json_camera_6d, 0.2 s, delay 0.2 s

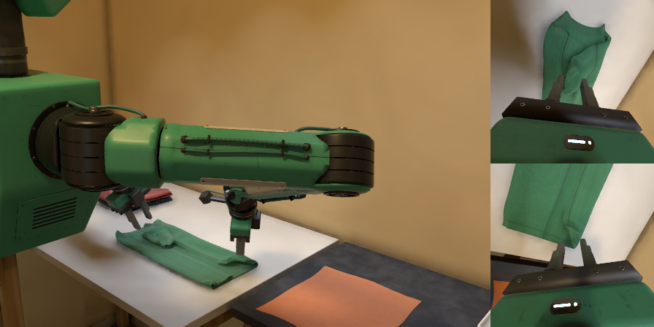R -11 205 1302, -3 75 66, 8 -65 75, 32. L -289 158 1440, 27 79 55, 61 -59 53, 34. Base. Camera 631, 1 -96 -28
{"right": {"position": [-0.011, 0.205, 1.302], "rotation": [-0.996, -0.073, 0.042, 0.080, -0.653, 0.753], "gripper": 0.032}, "left": {"position": [-0.289, 0.158, 1.440], "rotation": [-0.742, -0.194, 0.641, 0.612, -0.587, 0.531], "gripper": 0.034}, "base": [0.000, 0.000, 0.000]}

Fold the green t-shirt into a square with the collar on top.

{"right": {"position": [-0.014, 0.203, 1.297], "rotation": [-0.998, -0.054, 0.020, 0.050, -0.637, 0.769], "gripper": 0.032}, "left": {"position": [-0.284, 0.155, 1.439], "rotation": [-0.724, -0.211, 0.656, 0.638, -0.566, 0.522], "gripper": 0.034}, "base": [0.000, 0.000, 0.000]}
